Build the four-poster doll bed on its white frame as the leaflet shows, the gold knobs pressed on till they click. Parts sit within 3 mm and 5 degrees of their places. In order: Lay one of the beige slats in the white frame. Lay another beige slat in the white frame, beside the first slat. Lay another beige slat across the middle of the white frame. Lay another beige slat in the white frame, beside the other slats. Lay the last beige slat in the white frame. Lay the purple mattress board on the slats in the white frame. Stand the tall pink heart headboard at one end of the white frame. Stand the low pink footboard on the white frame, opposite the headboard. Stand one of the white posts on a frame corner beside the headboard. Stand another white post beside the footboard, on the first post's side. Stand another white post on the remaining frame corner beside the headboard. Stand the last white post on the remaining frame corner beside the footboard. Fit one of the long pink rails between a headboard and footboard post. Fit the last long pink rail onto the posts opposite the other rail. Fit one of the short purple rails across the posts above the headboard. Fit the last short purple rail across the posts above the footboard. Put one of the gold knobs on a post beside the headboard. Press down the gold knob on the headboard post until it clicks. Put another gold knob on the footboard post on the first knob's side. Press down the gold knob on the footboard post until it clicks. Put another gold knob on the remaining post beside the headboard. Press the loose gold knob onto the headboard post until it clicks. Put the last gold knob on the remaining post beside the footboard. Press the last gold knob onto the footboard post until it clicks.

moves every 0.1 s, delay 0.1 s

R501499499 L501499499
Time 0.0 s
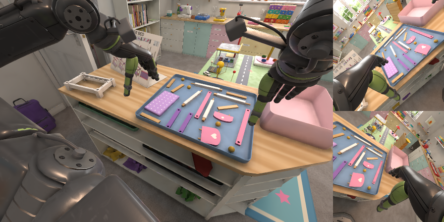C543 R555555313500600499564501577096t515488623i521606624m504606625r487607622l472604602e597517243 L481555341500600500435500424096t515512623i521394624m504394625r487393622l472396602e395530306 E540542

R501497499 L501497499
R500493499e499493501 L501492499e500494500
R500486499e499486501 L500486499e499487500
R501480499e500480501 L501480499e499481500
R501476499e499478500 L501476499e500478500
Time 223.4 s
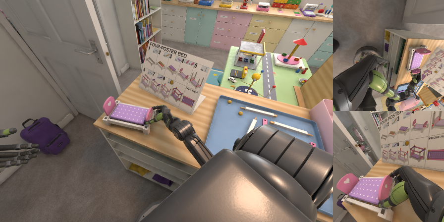C550 R480635360416550523526500596058t514497625i515596626m506545563r489543556l478542550e559629266 L393593302591518538521403494096t515512623i521394624m504394625r487393622l472396602e376531213 E463549

R502499499
hold
hold
hold
R501500499500501500500e501500501
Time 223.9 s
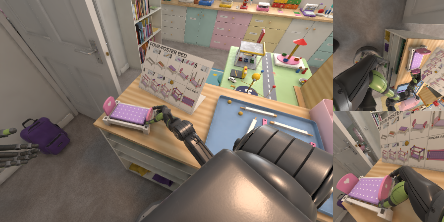C550 R480635360416549523526500596058t514497625i515596626m506545563r489543556l478542550e559629265 L393593302591518538521403494096t515512623i521394624m504394625r487393622l472396602e376531213 E463549

R501502499e502499502
R501503500e504499503
R501503500e505499504
R501502499e505499504
R501501499t500508501i501493501e505498504
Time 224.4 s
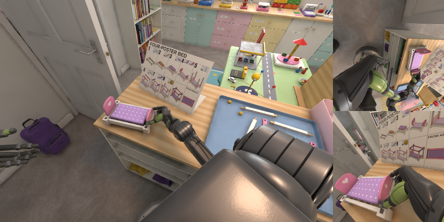C550 R480636360416550524527500596059t514497625i515596627m506545563r489543556l478542550e561628266 L393592302591518538521403494096t515512623i521394624m504394625r487393622l472396602e376531213 E463549

Rt500503500i500498500e503499503
Rt500499500i500501500
Rt500497500i499503499
hold
Rt500499500
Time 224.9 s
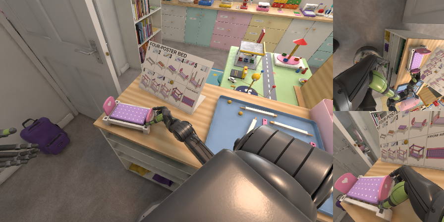C550 R480637360416550524527500596063t514493624i515597626m506545563r489543556l478542550e562628267 L393592302591518538521403494096t515512623i521394624m504394625r487393622l472396602e376531213 E463549

hold
hold
Ri500503499
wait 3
Ri501504499
hold
hold
Rt500498500i500501500m500500502r500499501l500499501
Rt500497500i499501500m500499506r500499502l501497503
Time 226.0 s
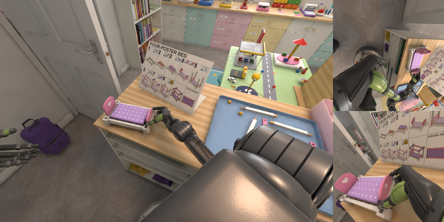C550 R480637360416550524527500596064t514493624i516600626m506545563r490543556l478542551e562628267 L393592302591518538521403494096t515512623i521394624m504394625r487393622l472396602e376531213 E463549

Rt501498500i500502500m500498507r500498506l500499504
Rt501499500i500502499m500499507r500499504l501499506
Rm500500505l501499505
Rm500501504r501498503l500500503
Ri500501500r501498503l500500502
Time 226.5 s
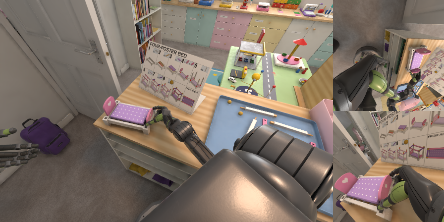C550 R480637360416550524527500596066t515491624i515602625m506543572r490541561l479539557e562628267 L393592302591518538521403494096t515512623i521394624m504394625r487393622l472396602e376531213 E463549

Ri500501500r500499503l500500502
R502499500
R508495498r500501501
R515491496r500501501
R518490495r500501501
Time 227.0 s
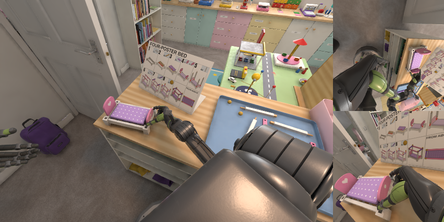C550 R482635359416550524527500596067t515491624i515603625m506544574r490540564l478539559e564628267 L393592302591517538521402494096t515512623i521394624m504394625r487393622l472396602e377531213 E463549

R516490495500500500500r500500501
R509493497r500500501
hold
hold
hold
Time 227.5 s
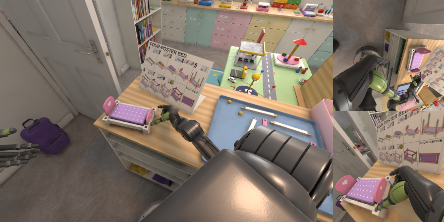C550 R487632358417550524527500596067t515491624i515603625m506544574r490540566l478539559e569626266 L393592302591518538521403494096t515512623i521394624m504394625r487393622l472396602e376531214 E463549

hold
Rm500500501
Rt500499500i502501500m499501512
Rt500498499i505502500m499510532
Rt500497499i507503500m499539547
Ri506502500m501559538
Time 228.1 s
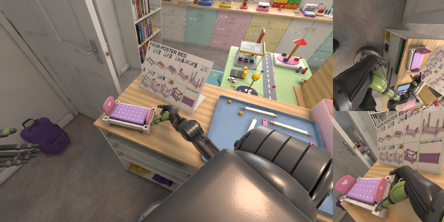C550 R487632358417550524527500596071t515489623i519604625m505547596r490540566l478539559e569626266 L393592302591518538521403494096t515512623i521394624m504394625r487393622l472396602e376531213 E463549

Ri504501500m501545519
Rm501526502
Rm500511499
Rm500508500
hold
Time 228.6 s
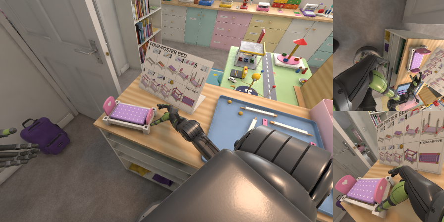C550 R487632358417550524527500596096t515488623i524606624m506605625r490540566l478539559e569626266 L393592302591518538521403494096t515512623i521394624m504394625r487393622l472396602e376531213 E463549

hold
R510499499t500516501i500488501m500488500
R521500499
R532500498500501499500t500515501i500487500m500489500
R540500497499501499500t500512500i500490500m500488500e537479495
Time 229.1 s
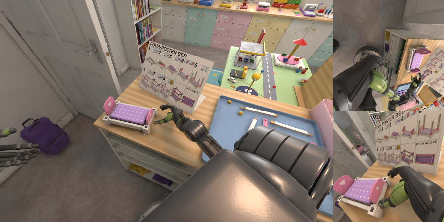C550 R495633358417550524528500596076t515503624i524593625m506595625r490540566l478539559e576622264 L393592302591517538521402494096t515512623i521394624m504394625r487393622l472396602e377531213 E463549

R547500497499501498500t500514500i500488500m500488500
R552500497499501496500t500513500i500488500m500488500
R553500497498501495500t500511500i500489500m500488500
R552499497498501494500t500509500i500488500m500488500
R552499497498502494500t500508500i500490500m500488500
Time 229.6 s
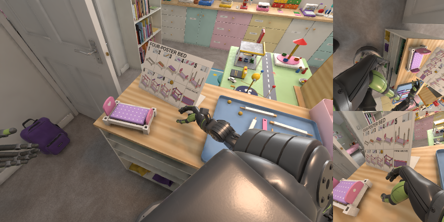C550 R520633356421556524529500596044t515519625i524577626m506578626r490540566l478539559e595609261 L393593303591518538521403494096t515512623i521394624m504394625r487393622l472396602e376531214 E463549

R553500497497502493500t500504499i500496499m500497499l501500500
R553500497497502493500t500502500i500497500m500496500
R552500497497502493500t500506499i500495500m500496499
R550500497497502493500t501516496i499490498m500490497r500500497l500500498e517462493
R548500497498502493500t500504499i500498499m500498499r500501500l500499500e505482484
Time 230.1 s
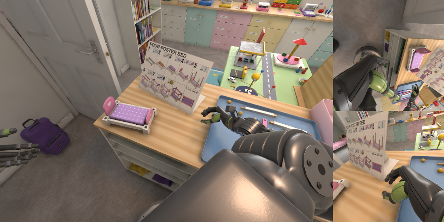C550 R549634355430568523533502594026t515527624i524567625m506568625r490540566l479539559e611585257 L393592303591518538521403494096t515512623i521394624m504394625r487393622l472396602e376531214 E463549

R549500497498502493500t500495501i500503500m500502501r500500501e496499476
R551500496498501494500l500500501e493504477
R551500496497501493500e494504482
R551500497497502493500e493507486
R551499497497502493500e491513489
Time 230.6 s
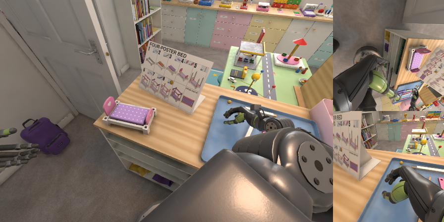C549 R577635353440577522536502593028t515526624i524568625m506568625r490540566l479539559e610581247 L393592303591518538521403494096t515512623i521394624m504394625r487393622l472396602e376531214 E463549

R552499497497502493500e489519493
R552500497498501493500e488523498
R552500497498501492500e488523504
R551500497497502492500e489522509
R551500497497502492500e491521515
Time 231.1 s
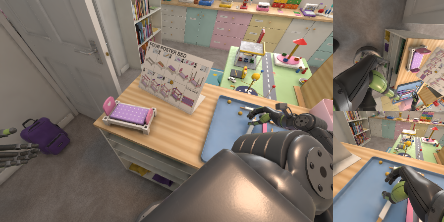C549 R606635351452585520539501592028t515525624i524568625m506568625r490540566l479539559e604591245 L393592303591518538522403494096t515512623i521394624m504394625r487393622l472396602e376531214 E463549

R551501497497502493500e496514518
R551500497497502493500e504501517
R552499498497502493500
R552500497498502493500
R552501497498501494500
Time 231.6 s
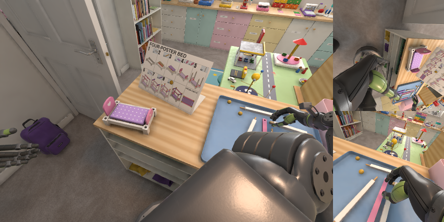C549 R635636350463591516543501590028t515525624i524568625m506568625r490540566l479539559e604595254 L393592303591518538522403494096t515512623i521394624m504394625r487393622l472396602e376531214 E463549

R551501497498501495500
R547503498
R541507497500501498500
R529510498
R516511499
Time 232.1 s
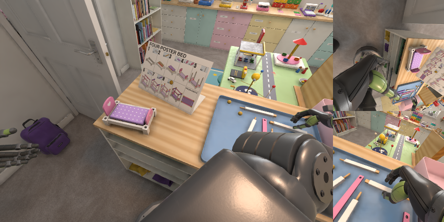C550 R661640348468593515544500590028t515525624i524568625m506568625r490540566l479539559e610588272 L393592303591518538522403494096t515512623i521394624m504394625r487393622l472396602e376531214 E463549

R507507499
hold
hold
R499499499
hold
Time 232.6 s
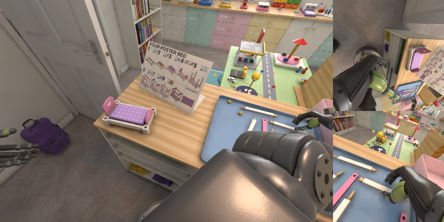C550 R663642348469594515544500590028t515525624i524568625m506568625r490540566l479539559e610587275 L392592302591518538522403494096t515512623i521394624m504394625r487393622l472396602e376531214 E463549

R500502500
R500509500500499499500
R499514500
R499513499
R499509499
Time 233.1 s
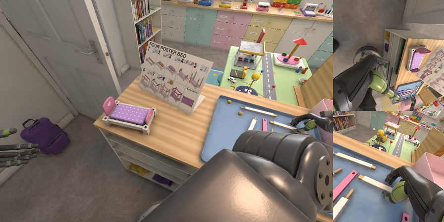C550 R663647348469594515543500590028t515525624i524568625m506568625r490540566l479539559e609588277 L392592302591518538522403494096t515512623i521394624m504394625r487393622l472396602e376531214 E463549

R499506499
R499503499
R500502499
hold
Rm500501501
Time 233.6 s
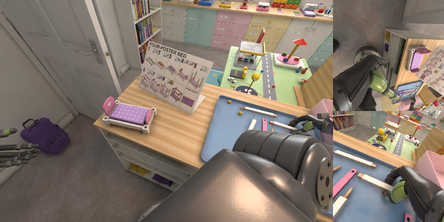C549 R664649348470594515543499590027t515525624i524568625m506567624r490540566l479539559e609589279 L393593303591518538521403494096t515512623i521394624m504394625r487393622l472396602e376531214 E463549

hold
R499501498
R499500498m500503502
R499499498
hold
hold
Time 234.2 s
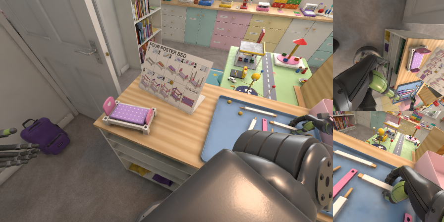C549 R664649348470594515543499590028t515525624i524568625m506568625r490540566l479539559e609589279 L393592303591518538522403494096t515512623i521394624m504394625r487393622l472396602e376531214 E463549

Rt500503500i500498500m500498501
Rt500505500i500496500m500495500
Rm500495500
Rt500504500i500496500m500494499
Rt500504500i500496500m500495500
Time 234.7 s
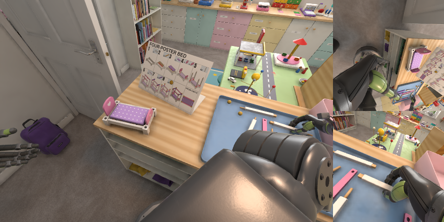C550 R664649348470594515543499590019t515530624i524564625m506563625r490540566l479539559e609589278 L393592303591518538522403494096t515512623i521394624m504394625r487393622l472396602e376531214 E463549

Rt500504500i500496500m500495500
Rt500499500i500496500m500501500
Ri500498500
Rt500506498m500498499r500500499
Rt501511497m500495499r500500497l500500497
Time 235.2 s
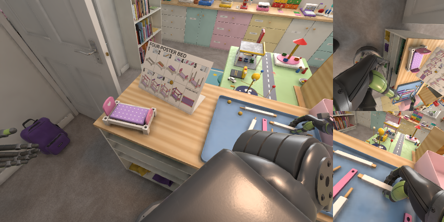C550 R664649348470594515543500590017t515529625i524561625m506562625r490540566l479539559e609589278 L393592303591518538522403494096t515512623i521394624m504394625r487393622l472396602e376531214 E463549

Ri499498499l501500497
Rt500508498r500500497
Ri499496499r500500497l501501498
R497493500r500500497l500500498
R494484500r500500497l500500498
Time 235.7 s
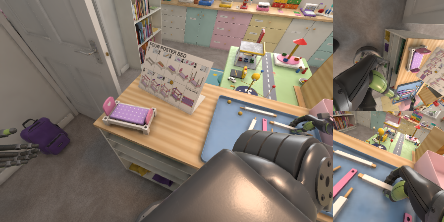C550 R663649348470594515543500590014t515532624i523561625m507561625r490540562l479540556e609589278 L393592303591518538522403494096t515512623i521394624m504394625r487393622l472396602e376531214 E463549

R484478502t500505499i500498499m499497499r500500497l500500498
R470477504r500501498
R458480506501498498500t501506499l500501499
R451483507502497497500t501507498i500497499
R447487509503496496500t501508498m500496498r499501499l500501499
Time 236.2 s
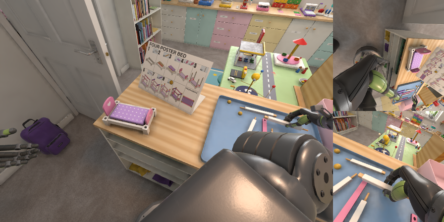C549 R646638351472595515542498591014t515532624i524561625m506561625r491541559l479540553e607593260 L392592302591518538522403494096t515512623i521394624m504394625r487393622l472396602e376531214 E463549

R446489509503494495500t500508498e488515480
R445489509504493493500i499496499l500501499e485518485
R446489509505492491500m500496499r500501499
R446489508505490490500
R446490507505489489500t500506498i500497499m500497499r500501499
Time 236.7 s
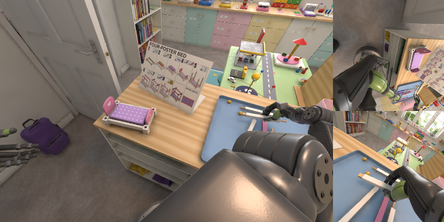C550 R620633355484597519530487595014t515532624i523561625m506561625r490542558l478542552e601599252 L393592303591518538522403494096t515512623i521394624m504394625r487393622l472396602e376531214 E463549

R446490508506489488500t500505499
R446490508506489488500i500498499r500500501
R446490508506489489500l501499501
R447491507506489489500
R447491507506489488500r500500501
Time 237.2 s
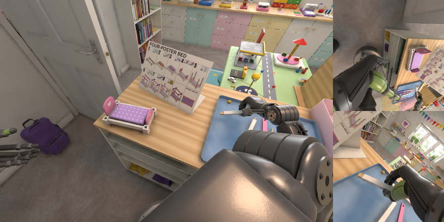C550 R591628360501596527505473596015t515531624i524561625m506561625r490542558l479541553e596605250 L393592303591518538521403494096t515512623i521394624m504394625r487393622l472396602e376531214 E463549

R446490507506489488500
R446490507506489488500
R447491507506489488500
R447491507506489488500
R447491507506489488500
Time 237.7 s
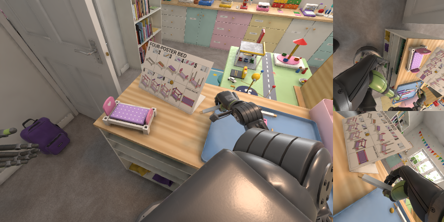C550 R562624365517590540478464591015t515531624i524561625m506561625r490542559l479541553e589613257 L393593303591518538521403494096t515512623i521394624m504394625r487393622l472396602e376531214 E463549

R448491507506489488500
R448491507506489488500
R448491507506489488500
R448491507506489488500
R449491506506489488500
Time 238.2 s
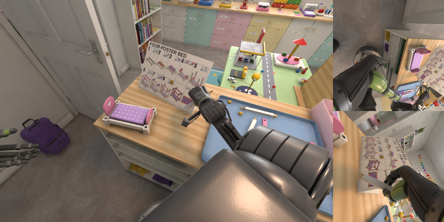C550 R534619370528580554452463579015t515531624i524561625m506561625r490542559l479541553e581620273 L393593303591518538521403494096t515512623i521394624m504394625r487393622l472396602e376531214 E463549

R449491506506489488500
R449492506506489488500
R448492507506489488500
R449492507506489488500
R449491507506489488500
